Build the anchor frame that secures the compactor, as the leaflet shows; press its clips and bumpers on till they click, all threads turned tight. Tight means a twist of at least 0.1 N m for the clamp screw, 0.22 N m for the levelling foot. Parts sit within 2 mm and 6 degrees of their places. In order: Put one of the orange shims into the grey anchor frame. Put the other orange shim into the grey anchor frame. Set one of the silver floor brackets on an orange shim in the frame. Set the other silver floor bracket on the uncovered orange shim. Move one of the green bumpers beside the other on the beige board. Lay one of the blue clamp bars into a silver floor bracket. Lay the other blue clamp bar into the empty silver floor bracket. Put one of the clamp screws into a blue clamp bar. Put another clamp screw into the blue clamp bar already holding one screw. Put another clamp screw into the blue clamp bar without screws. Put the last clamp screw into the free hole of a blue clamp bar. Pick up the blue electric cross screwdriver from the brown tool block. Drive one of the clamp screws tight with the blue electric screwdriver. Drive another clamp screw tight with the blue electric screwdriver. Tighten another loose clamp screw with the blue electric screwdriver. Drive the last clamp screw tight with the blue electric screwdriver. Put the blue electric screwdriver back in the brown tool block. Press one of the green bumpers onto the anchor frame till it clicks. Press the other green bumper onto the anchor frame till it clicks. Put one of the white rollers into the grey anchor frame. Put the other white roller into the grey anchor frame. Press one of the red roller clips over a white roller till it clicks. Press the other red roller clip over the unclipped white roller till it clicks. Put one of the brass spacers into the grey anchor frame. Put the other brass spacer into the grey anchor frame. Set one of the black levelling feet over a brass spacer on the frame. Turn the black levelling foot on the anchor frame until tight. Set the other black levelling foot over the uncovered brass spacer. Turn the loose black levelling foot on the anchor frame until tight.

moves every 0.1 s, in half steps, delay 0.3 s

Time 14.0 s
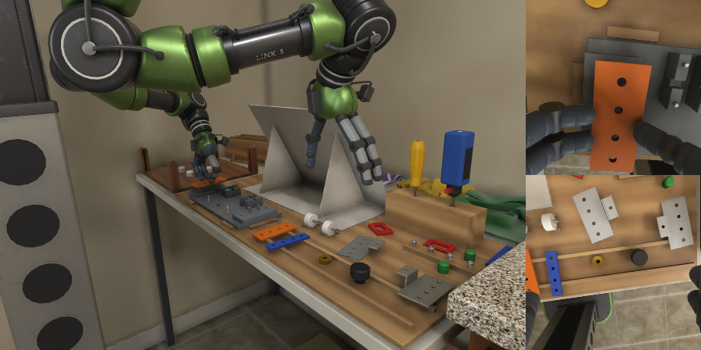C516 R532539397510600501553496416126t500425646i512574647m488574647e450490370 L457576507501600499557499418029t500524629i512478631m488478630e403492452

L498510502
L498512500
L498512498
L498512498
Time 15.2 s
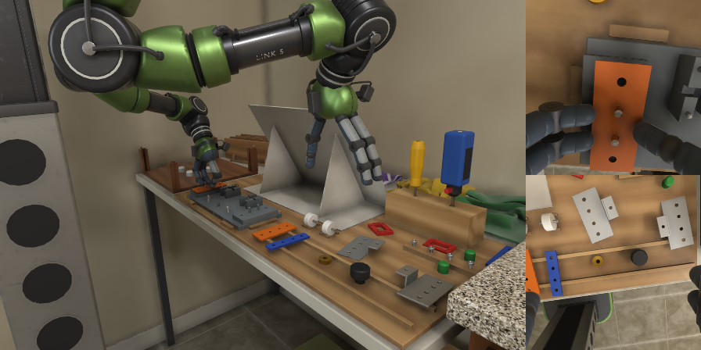C516 R532539397510600501553496416126t500425646i512574647m488574647e450490370 L457581507500600499557499418029t500524629i512478631m488478630e404492455

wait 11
L498500500
hold
hold
hold
hold
hold
hold
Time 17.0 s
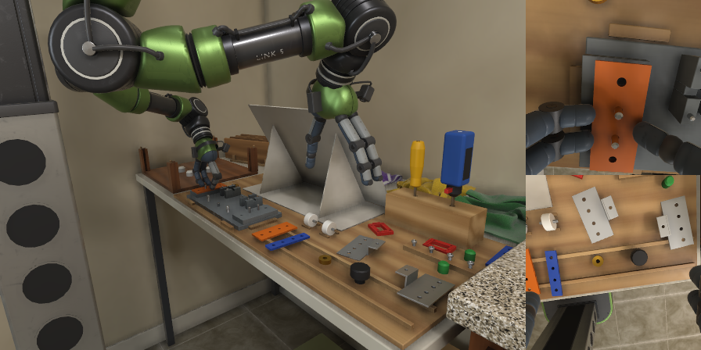C516 R532539397510600501553496416126t500425646i512573647m488573647e450490370 L457581507500600499558499418029t500524629i512478631m488478630e404492455

hold
Rt500501500i500499500m500499500 Li500504499m500505497
Rt500509500i500491500m500491500 Lt500497499i500502500m500503499
Rt500512500i500488500m500488500 Lt500501500i500499500m500500501
Rt500511500i500489500m500489500 Lt500502500i500498500m500498500
Rt500510499i500490499m500490499 Lt500503500i500497500m500497500
Rt500511500i500489500m500489500 Lt500505500i500495500m500495500
Rt500511500i500489500m500489500 Lm500496500
Rt500512500i500488500m500488500 Lm500497500
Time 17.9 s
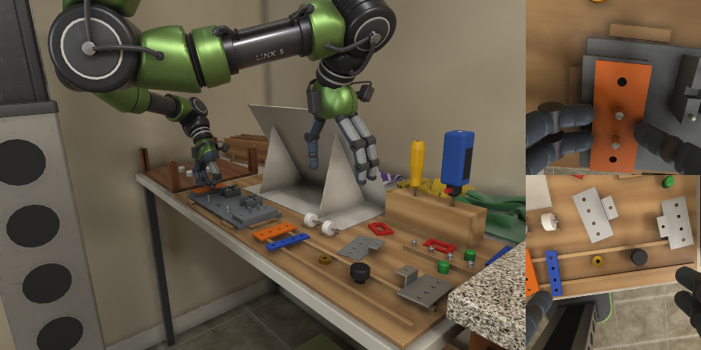C516 R532539397510600501553496416103t500439646i512559647m488559647e450490370 L456581507500600499558499418032t500525629i512476631m488477631e404492455

Rt500511496i500489495m500489495
Rt500511492i500489491m500489491 Li500499500
Rt500513485i500487485m500487485
Rt500512487i500488488m500488488
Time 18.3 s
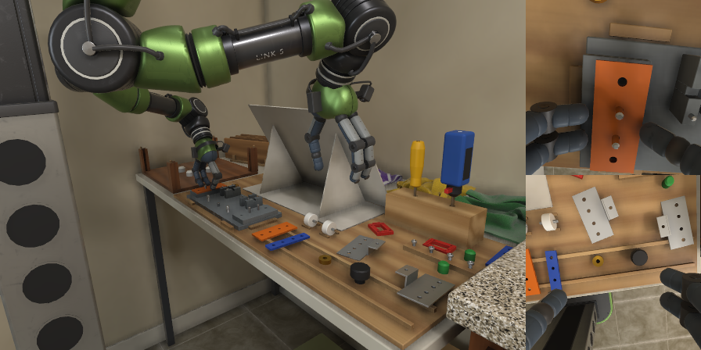C516 R532539397510600501553496416073t500454645i512544646m488544646e450490370 L456582507500600499558499418040t500529629i512473631m488473631e404492455

Rt500504497i500501500m500501500
Rt500508497i500495498m500495498
Rt500502498i500498498m500498498
Ri500497496m500497496
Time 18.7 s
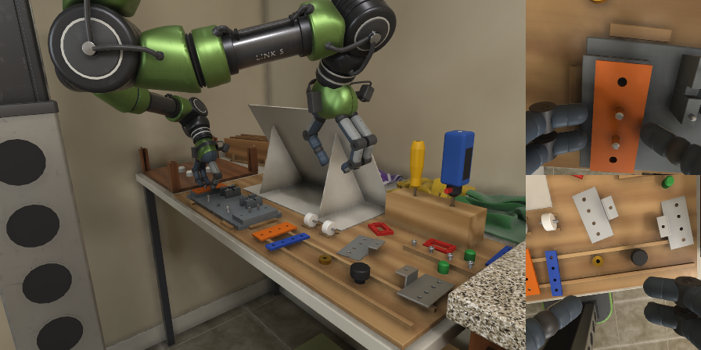C516 R532539397510600501553496416047t500468631i512531633m488531633e450490370 L456582507500600499558499418040t500529629i512472631m488472631e404492455

Rt500500499i500499498m500499498
R496502501 L498484500500498500500
R493506507i500499500m500499500 L498460502500494500500
R488514514 L487428516500484500500
R483518520500500502500 L472400536500472500500
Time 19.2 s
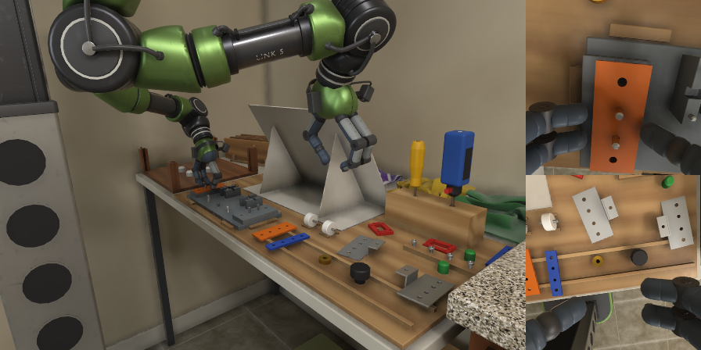C516 R532539397510600501553496416041t500470630i512529631m488529631e450490370 L456582507500600499558499418040t500529629i512472631m488472631e404492455

R478524525 L456382558500458500500
R475530532500498502500 L448372571500448502500
R472536538502498502500 L445370578500442502500
R469538542502498502500 L443368580500440502500
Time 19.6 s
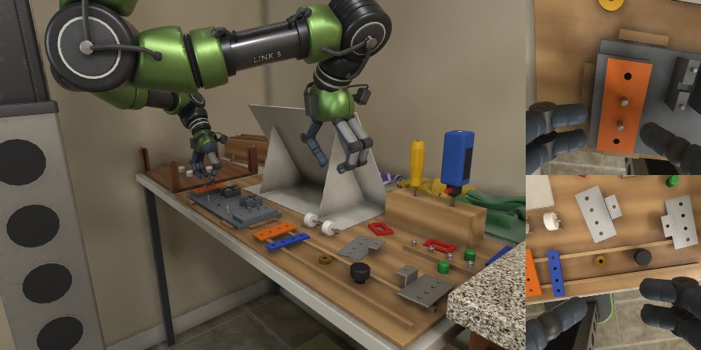C516 R529542400509600501553496416040t500471630i512528631m488528631e449490369 L453568512501600499567499426040t500529629i512472631m488472631e404492451

R467540543501498504500 L443368580502440502500
R467540543 L443368580502440502500
R467542543499498504500 L443370580502442502500
R467542543 L443374578502446500500
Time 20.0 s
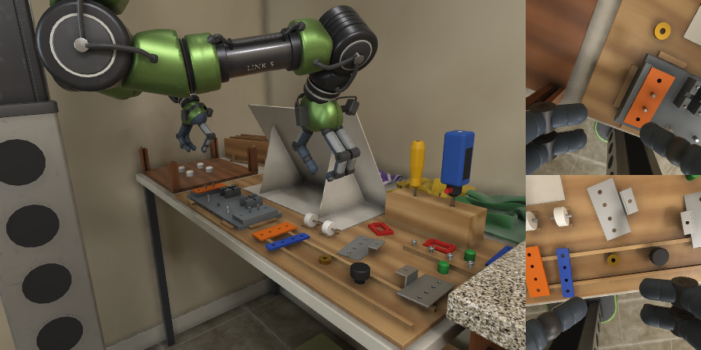C516 R526547405508600501554497416040t500471630i512528631m488528631e448489366 L446550522501600499585499447040t500529629i512472631m488472631e407492450

R467542545501498504500 L449400569502454500500
R467540545 L459436552502466500500
R467540545501498504500 L473470532500478502500
R467540543501498504500
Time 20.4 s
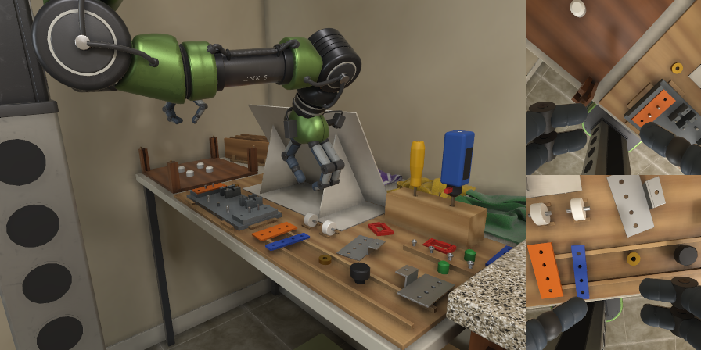C516 R520554412506600501555497417040t500471630i512528631m488528631e449489362 L437530535501600500597499476040t500529629i512472631m488472631e410493457

R469542544501498504500
R467542541
R467542543501498504500
R467540543
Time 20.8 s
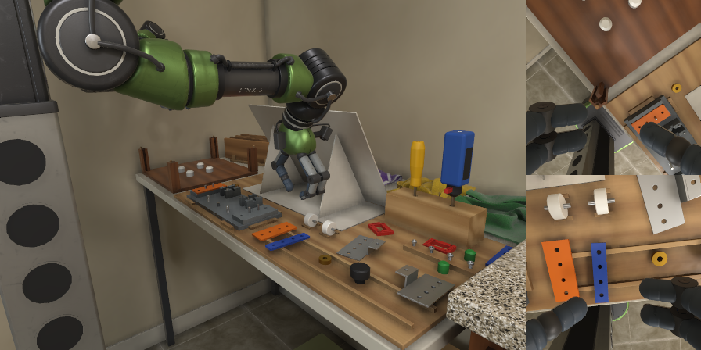C516 R515560420504600501556499417040t500471630i512528631m488528631e451489360 L433524541500600500599500488040t500529629i512472631m488472631e410493460

R469542544501498504500
R469544542
R472544536
R477542531502500502500
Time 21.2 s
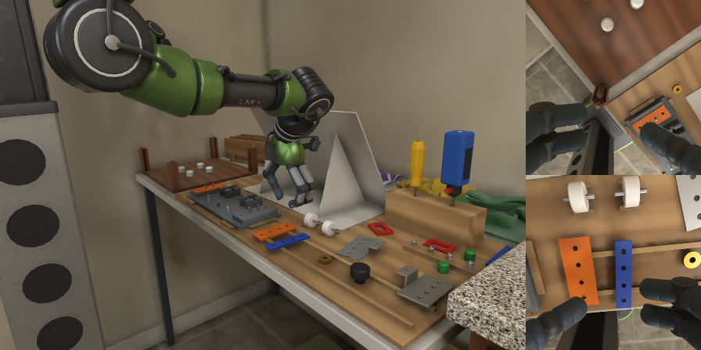C516 R510567427502600501557500418040t500471630i512528631m488528631e455490358 L433524541500600500599500488040t500529629i512472631m488472631e410493460

R482540522502500502500
R490536513
R495530503
R498522500
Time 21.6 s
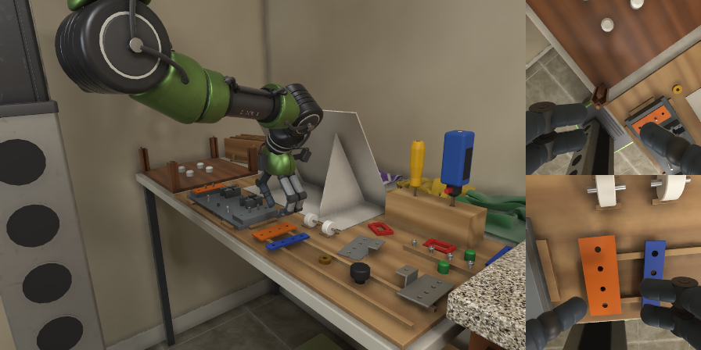C516 R506574433500600501557501418040t500471630i512528631m488528631e459491359 L433524541500600500599500488040t500529629i512472631m488472631e410493460

R498516500
hold
hold
hold
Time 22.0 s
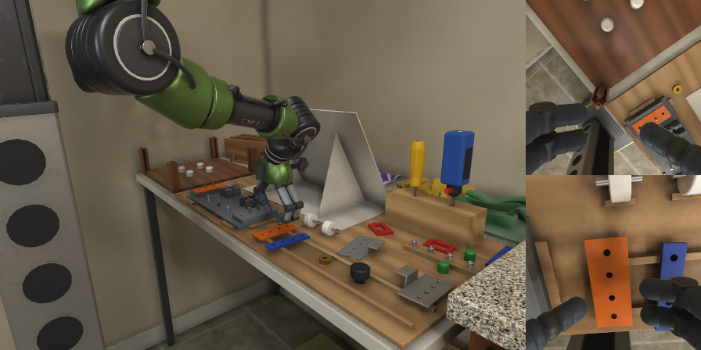C516 R505579434500600501557501418040t500471630i512528631m488528631e460491360 L433524541500600500599500488040t500529629i512472631m488472631e410493460

hold
R494512497
R491526494
R490534496
R494530497
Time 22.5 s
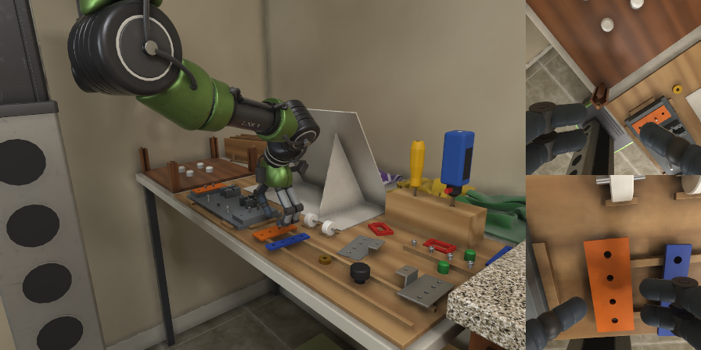C516 R505580434500600502557501418040t500471630i512528631m488528631e461491360 L433524541500600500599500488040t500529629i512472631m488472631e410493460

R498520500
hold
hold
hold
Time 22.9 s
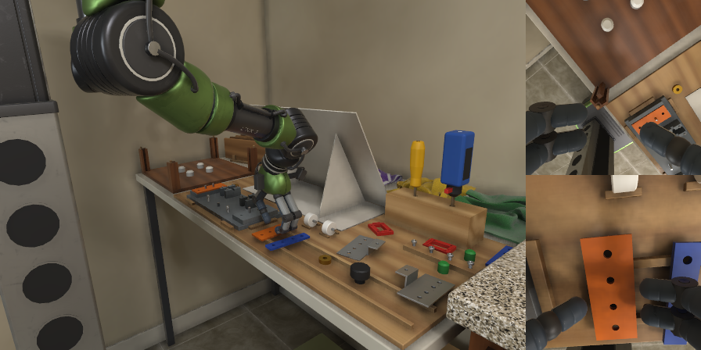C516 R504584434499600501557501418040t500471630i512528631m488528631e462492361 L433524541500600500599500488040t500529629i512472631m488472631e410493460

hold
Rt500505500i500495500m500495500
hold
Rt500505500i500495500m500495500
Rt500505500i500495500m500495500
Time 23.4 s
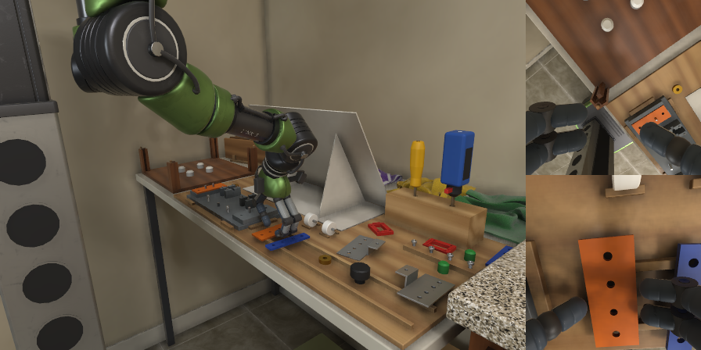C516 R504585434500600502557502418038t500472630i512527631m488527631e462492361 L433524541500600500599500488040t500529629i512472631m488472631e410493460

Rt500505500i500495500m500495500
Rt500501500i500499500m500499500
Rt500503498i500499499m500498499
Rt500505497i500497498m500497498
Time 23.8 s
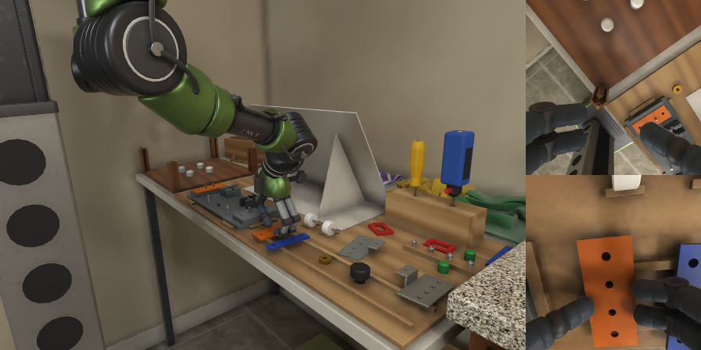C516 R504585434500600502557502418028t500477630i512522631m488522631e462492361 L433524541500600500599500488040t500529629i512472631m488472631e410493460

Rt500507497i500496498m500495498
Rt500506497
Rt500507497i500495498
Rm500495498
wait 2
R495478505
R489456519
R472440550
R453436582
R438444608
R438458614
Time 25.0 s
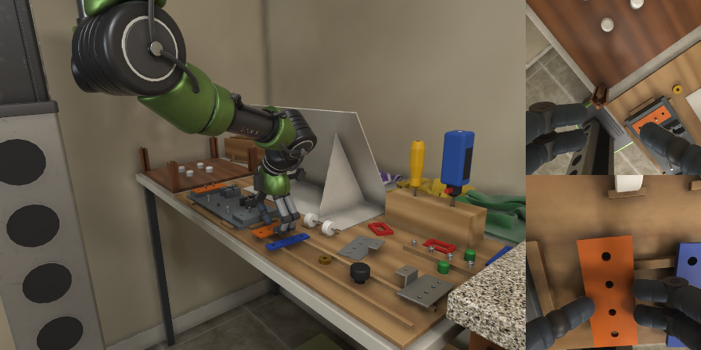C516 R503582435500600501557501418028t500477630i512522631m488523631e462491360 L433524541500600500599500488040t500529629i512472631m488472631e410493460

R451486590502500502500 L500500500
R469514554
R484522522
hold
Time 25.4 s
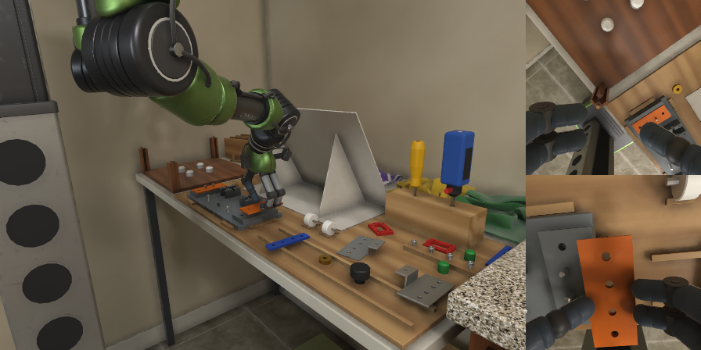C516 R495573451500600501557501418028t500477630i512522631m488523631e468492363 L433524541500600500599500488040t500529629i512472631m488472631e410493460

hold
hold
hold
hold
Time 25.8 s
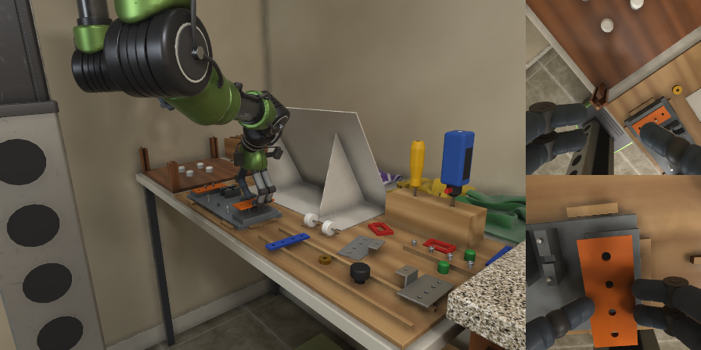C516 R492576456499600501557502418028t500477630i512522631m488523631e469493366 L433525541500600500599500488040t500529629i512472631m488472631e410493460

R500500500
R500502500
R500504500500500498500
R500508498
R498510498
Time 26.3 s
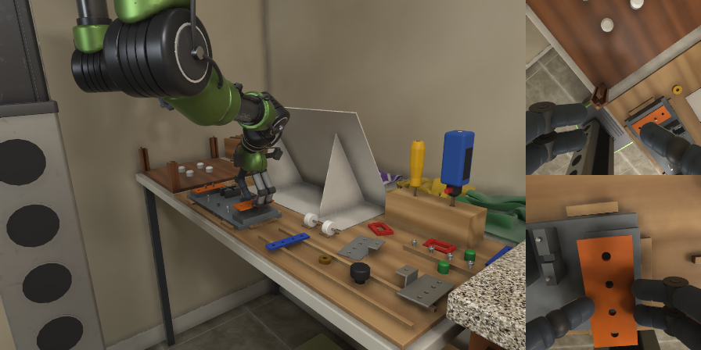C516 R492576456499600502557502418028t500477630i512522631m488523631e470493366 L433525541500600500599500488040t500529629i512472631m488472631e410493460

R498512498
R498512498
R498512498
R500512498
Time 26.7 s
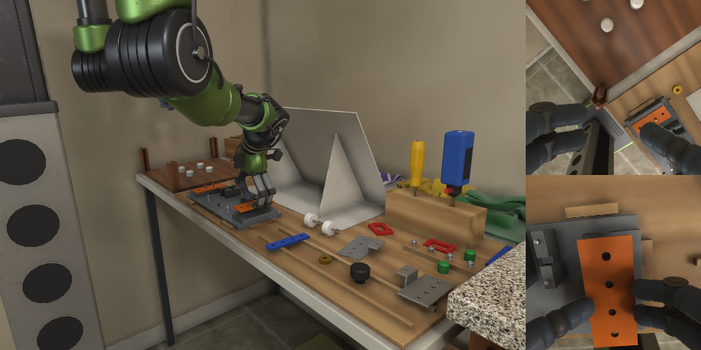C516 R492578456500600502557501418028t500477630i512522631m488523631e470493366 L433525541500600500599500488040t500529629i512472631m488472631e410493460

R500512498
R498512498
R498510498
R498510498
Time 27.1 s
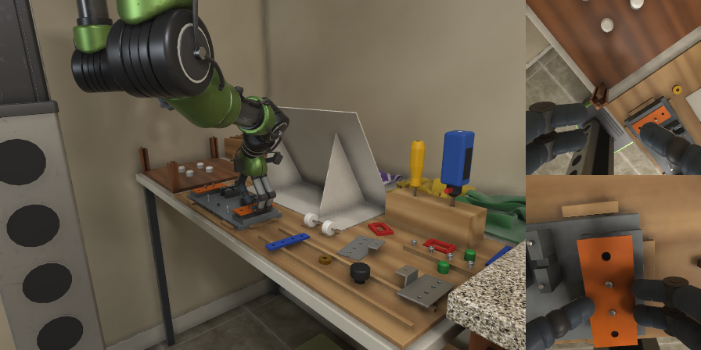C516 R492580456500600502557501418028t500477630i512522631m488523631e470493367 L433525541500600500599500488040t500529629i512472631m488472631e410493460

hold
R498498498
hold
hold
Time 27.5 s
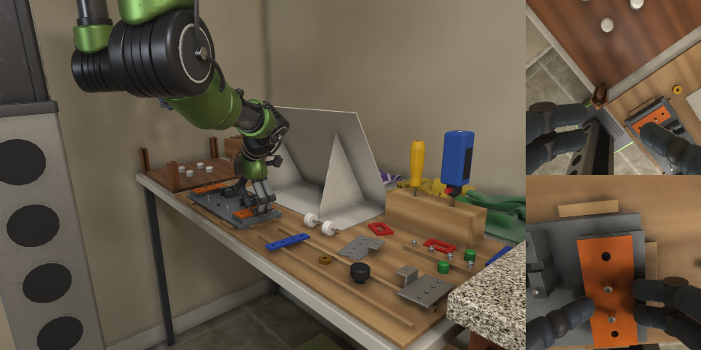C516 R492581456500600502557502418028t500477630i512522631m488523631e470493368 L433525541500600500599500488040t500529629i512472631m488472631e410493460

hold
hold
hold
Rt500505498
